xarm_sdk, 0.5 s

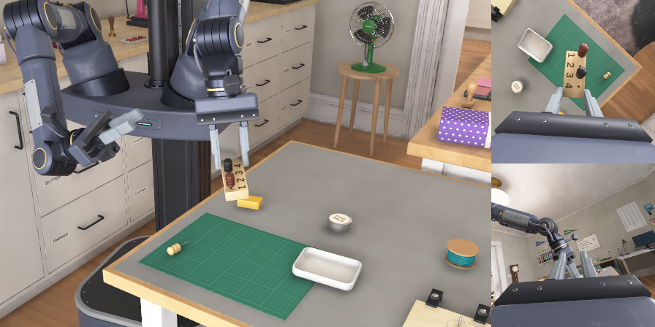R 529 233 1011, 6 86 51, 97 8 -24, 28. L 496 419 949, 18 18 -97, 44 -90 -9, 39. Camera 1397 751 1376, -86 -29 -41, -33 94 2
right.set_servo_cartesian([529.2, 233.3, 1011.5, -24.8, -55.6, -64.7])
right.set_gripper_position(214)
left.set_servo_cartesian([496.5, 418.5, 948.5, -174.9, -14.1, 24.7])
left.set_gripper_position(301)

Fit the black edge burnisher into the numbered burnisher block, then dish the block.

right.set_servo_cartesian([529.3, 233.5, 1011.7, -24.7, -55.5, -64.7])
right.set_gripper_position(344)
left.set_servo_cartesian([510.4, 477.2, 915.3, -173.8, -18.2, 46.4])
left.set_gripper_position(0)
